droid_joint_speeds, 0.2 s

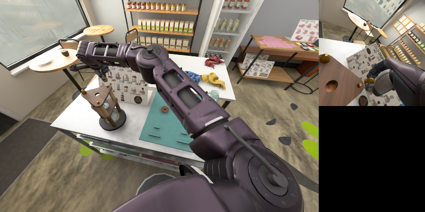R joints 98 4 -103 51 72 -65 59, 679 12 1146, -1 -3 -100, 100 -9 -1, 13, tips 13 26 104, 20 50 105, 5 54 105, -8 36 47, -18 35 43. Torso joints 792. Base. Head -28 52. Camera 119 -35 1506, 55 -29 -78, -46 -89 0

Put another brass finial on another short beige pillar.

[-0.02, -0.08, 0.02, -0.13, 0.02, 0.00, -0.06, 1.00, 0.000, 0.000, 0.000, 0.000, 0.000, 0.000, 0.000, 0.000, 0.000, 0.000, 0.000, 0.000, 0.000, 0.000, 0.000, 0.000, 0.000, 0.000, 0.00, 0.00, 0.00]
